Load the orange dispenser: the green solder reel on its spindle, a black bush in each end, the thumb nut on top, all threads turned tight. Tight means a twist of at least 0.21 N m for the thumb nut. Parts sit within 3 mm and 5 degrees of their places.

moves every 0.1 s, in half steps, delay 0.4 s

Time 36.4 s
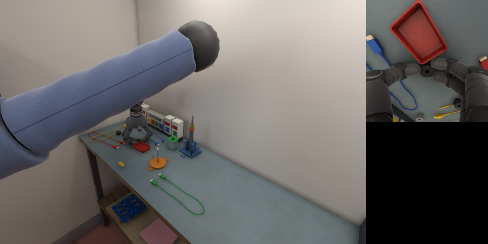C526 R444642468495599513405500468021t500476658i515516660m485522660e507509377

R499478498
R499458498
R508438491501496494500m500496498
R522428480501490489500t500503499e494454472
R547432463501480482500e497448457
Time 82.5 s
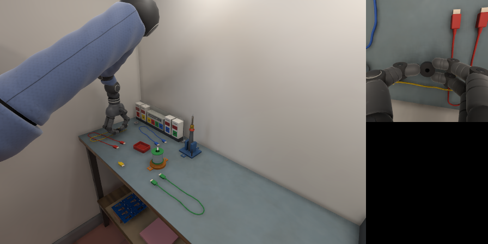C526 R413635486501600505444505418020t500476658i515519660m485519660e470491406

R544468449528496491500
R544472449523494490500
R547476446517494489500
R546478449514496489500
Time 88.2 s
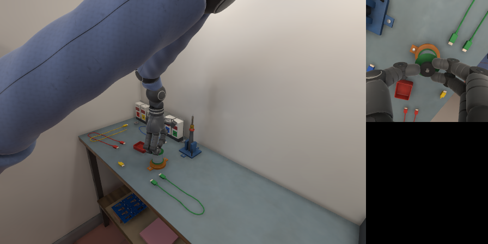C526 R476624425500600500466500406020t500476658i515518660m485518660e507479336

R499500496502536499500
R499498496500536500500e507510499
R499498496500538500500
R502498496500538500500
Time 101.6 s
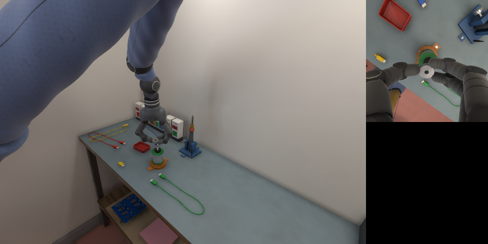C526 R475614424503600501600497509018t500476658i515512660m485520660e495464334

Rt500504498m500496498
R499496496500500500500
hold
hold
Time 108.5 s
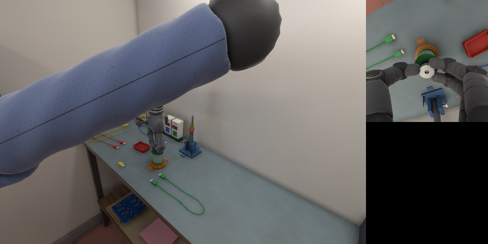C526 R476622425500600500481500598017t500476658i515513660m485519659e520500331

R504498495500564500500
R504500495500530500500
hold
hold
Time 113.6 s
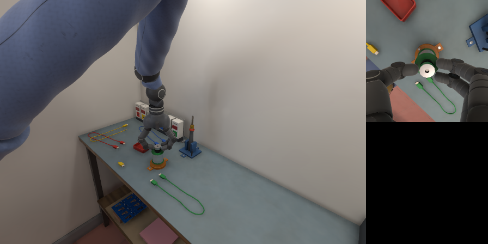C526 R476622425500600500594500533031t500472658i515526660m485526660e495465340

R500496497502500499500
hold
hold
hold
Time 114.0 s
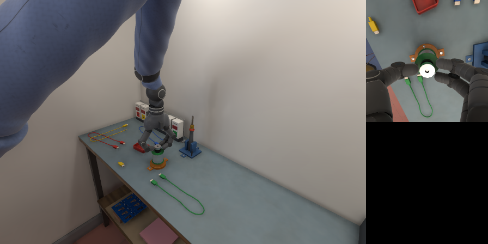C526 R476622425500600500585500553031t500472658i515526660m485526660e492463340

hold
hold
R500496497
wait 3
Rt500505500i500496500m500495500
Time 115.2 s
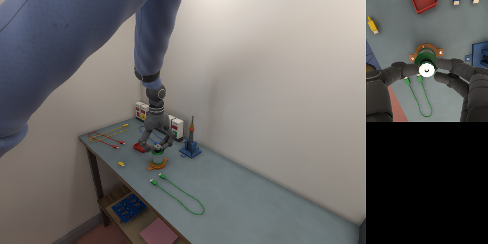C526 R476622424500600500585499552026t500475659i515523660m485523660e492463340

R499498498501536502500m500495500
R498498497501554502500t500502500i500501500m500499500
R498498497500574500500t500505499i500499499m500498499
R498496497500590500500t500508497i500497498m500496497
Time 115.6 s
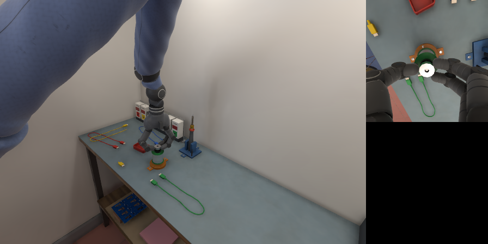C526 R476622425500600500589499545024t500473659i515519660m485518660e493464340

R499496498500598500500t500508497i500495498m500494497
R499496498500600500500
R499496498502600499500t500508497i500494498m500493497e522524496
R499496498502600499500
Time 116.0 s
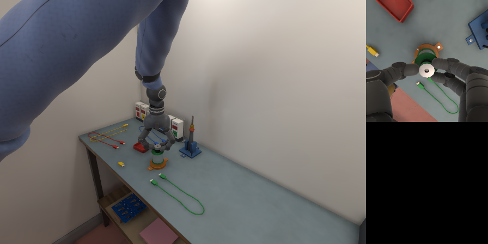C526 R476622425500600500600500495021t500475659i515518660m485518660e497468338

R498496497501598502500
R499496498501598502500
R500496497500600500500
R499496498500600500500e518524501
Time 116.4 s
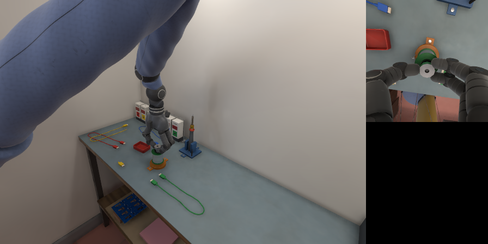C526 R476622425501600500570500429019t500476659i515517660m485517660e502473336

R499496498500600500500
R498496497500598500500
R498498497501598502500
R499498498501600502500
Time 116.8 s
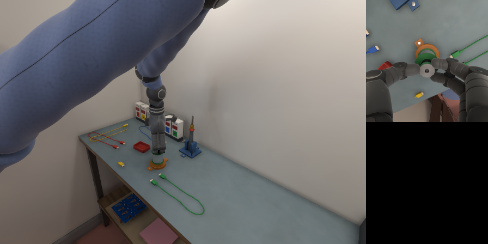C526 R476622425500600500504500400019t500476659i515517660m485518660e507478335

R499496498500600500500
R499496498500600500500
R499496498500598500500e514522502
R499496498500598500500
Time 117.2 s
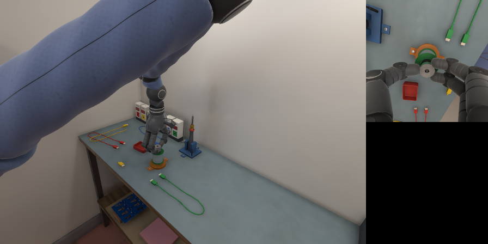C526 R476622425500600501436500423019t500476659i515517660m485517660e511483333

R499498498500600500500
R499498498502600499500
R500496497502600499500
R499496498501598502500
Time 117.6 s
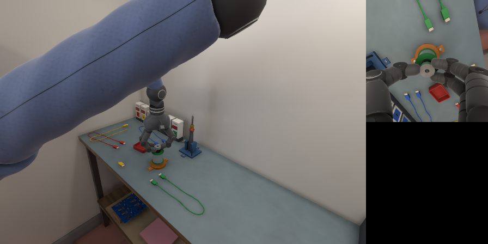C526 R476622425500600500401500486019t500476659i515517660m485517660e514488333

R499498498501598502500
R500498497500600500500e508518504
R500496497500600500500
R499496498500600500500
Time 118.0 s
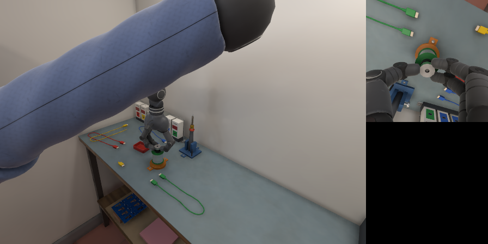C526 R476622425500600501418500557019t500476659i515517660m485517660e517493332

R499498498501600502500
R500498497501598502500
R500496497500596500500
R500498497500590500500
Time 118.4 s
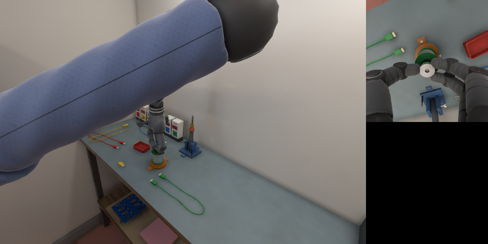C526 R476622425500600500477500597019t500476659i515517660m485517660e519497331

R499498498500568500500
R499496496500534500500
R499498496500510500500t500507497m500494498
Rt500506497i500495498m500495498
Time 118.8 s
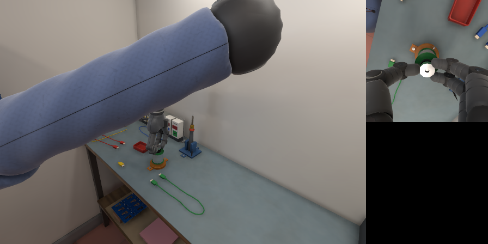C526 R476622425500600500546500589019t500476659i515517660m485517660e521501331

Rm500494498
R500496497500496500500t500504499i500497499m500497499
R500496497500492500500t500501500i500499500m500499500
R500498497500482500500t500499500i500501500m500501500
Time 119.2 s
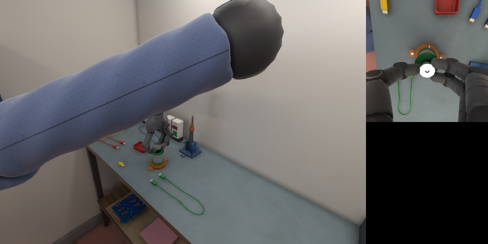C526 R476622425500600500559500581019t500476659i515517660m485518660e521502331

R500498497500468500500t500498500i500503500m500503500
R499498498500452500500t500496499i500504499m500504499
R498498497500434500500t500495499i500507499m500508499
R498496497500418500500t500497500i500507500
R499496498500410500500t500501500i500505500m500504500
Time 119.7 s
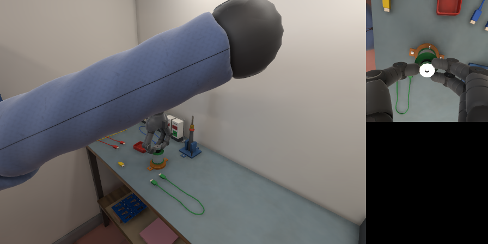C526 R476622425500600500551500586022t500475659i515518660m485518661e521501331

R499496498500406500500t500502500
R499496498502406499500e488478504
R499496498502404499500
R498496497499404498500i500499500
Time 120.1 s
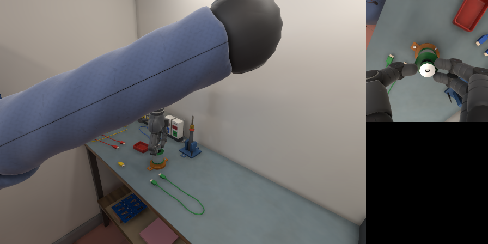C526 R476622425500600500501500600033t500470659i515525660m485525660e520499331

R499498498500404500500
R499496498500406500500
R499496498500406500500
R499496498499404498500
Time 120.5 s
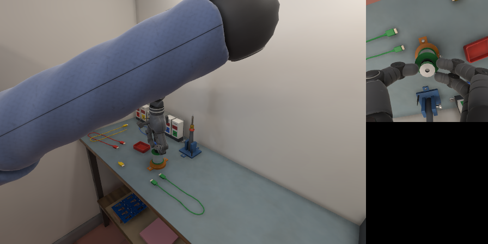C526 R476622425500600501436500577032t500472658i515527660m485526660e517494332

R499496498499404498500
R498496497500404500500
R499496496500406500500
R500498497500406500500e485478504
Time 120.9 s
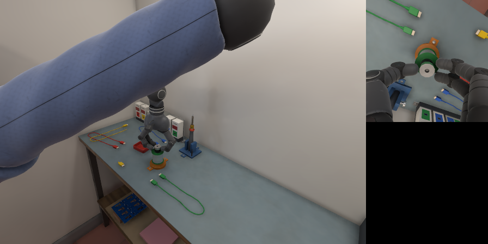C526 R476622425500600500401500517031t500472658i515526660m485526660e515490333

R499498498500404500500
R499496498502404499500
R499496498502402499500
R499496498500402500500
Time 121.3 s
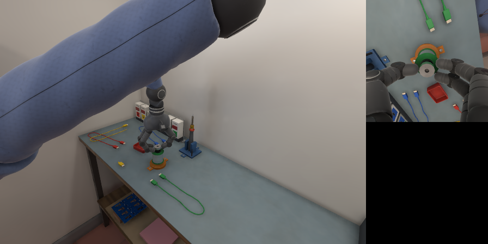C526 R476622425500600500414500449031t500472658i515526660m485526660e512485333

R499496498499400498500
R498496497500400500500
R498496497500400500500
R500496497500400500500e480478510
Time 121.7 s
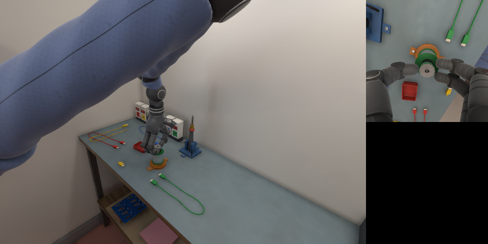C526 R476622425500600501470501405031t500472658i515526660m485526660e508480334

R500496497500400500500
R499498498500400500500
R499498498500400500500
R499496498500400500500
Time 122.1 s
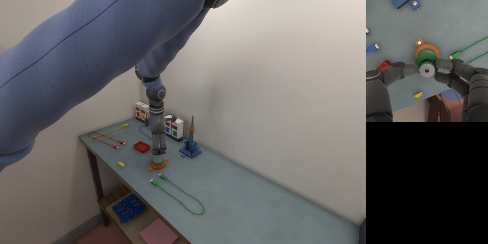C526 R476622425500600500542500409031t500472658i515526660m485526660e504475336

R498496497502400499500
R499496496502400499500
R500496497500404500500
R499496498499414498500
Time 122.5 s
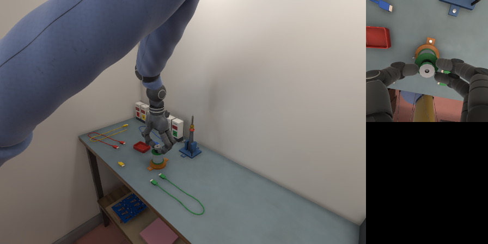C526 R476622425500600500593500462031t500472658i515526660m485526660e499470338

R499496498499434498500
R499496498500466500500
hold
hold
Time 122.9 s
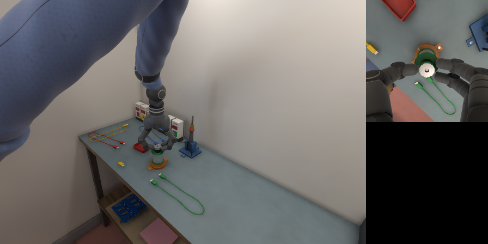C526 R476622425500600500594500533031t500472658i515526660m485526660e494465340

R498498497t500503500i500497500m500497500
R498498497500502500500t500505500i500496500m500495500
R498496497500504500500i500496500
R499496498500506500500t500499500i500496500m500495500
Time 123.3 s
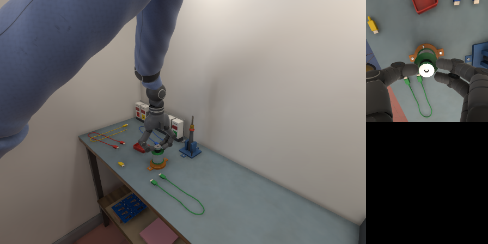C526 R476622425500600500585500553031t500472658i515526660m485526660e493464340

R499496498500510500500i500496501m500495501e502504506
R499498498500518500500i500496501e504506505
R499498498500536500500i500495500m500500499
R499498498503554500500i500498500m500501499
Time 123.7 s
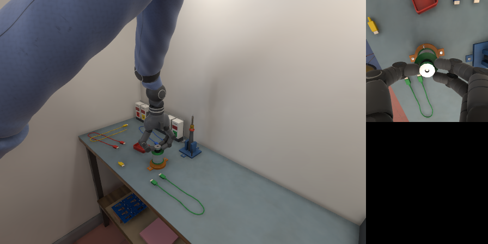C526 R476622425500600500586500551024t500475659i515522659m485522660e494464340

R498498497503576500500t500504499i500499499m500497498
R499496496500592500500t500507498i500497498m500494498
R498496497500598500500t500509497i500495497m500492497
R499496498500598500500t500507497
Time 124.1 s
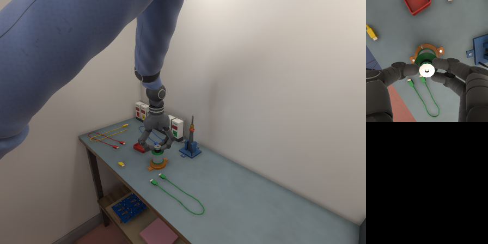C526 R476622425500600500594500533023t500473659i515518660m485519660e495466339

R499496498501598502500t500507497i500494498m500492498e523524497
R499496498501600502500
R499496498500600500500
R499498498500600500500i500494497m500493497
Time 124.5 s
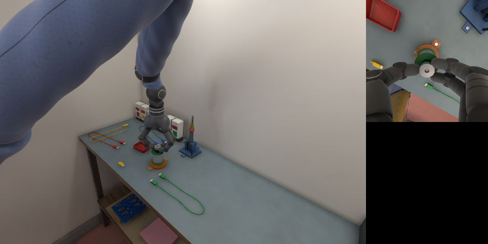C526 R476622425500600500594500467019t500476658i515517660m485518660e500471337

R499498498500598500500
R499496498502598499500
R499496498502600499500
R499498498500600500500
